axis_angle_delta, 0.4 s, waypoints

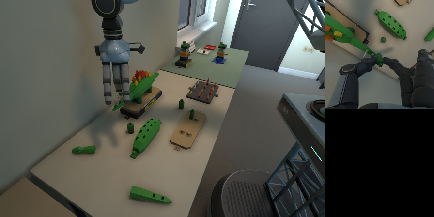R 813 -48 226, -1 5 -100, -25 97 5, 12, tips 0 -19 174, 30 108 170, 0 17 177, -30 108 170. Base. Camera 586 510 569, 8 -79 -61, -99 -12 2

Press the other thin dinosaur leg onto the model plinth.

position: -15.7 -4.4 -0.8; rotation: 0.01 0.04 -1.00 16.8; gripper: 0.0; thumb: 0.0 3.7 -2.2; index: 0.0 0.1 0.0; middle: 0.0 -5.5 -4.1; ring: 0.0 0.1 0.0
base: 0.0 0.0 0.0
